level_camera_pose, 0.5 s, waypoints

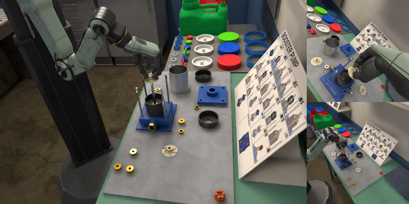R -78 509 835, 0 100 0, 99 0 13, 13, tips 19 40 149, 31 72 150, 8 72 150, -13 50 73. Base. Camera 1548, -8 61 79, 99 13 0
R481627459500600500599500513013t500500500i500500500m500500500r500500500 B500500500

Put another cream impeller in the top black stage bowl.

R481640459500600500599500512000t500504499i499498499m500497499
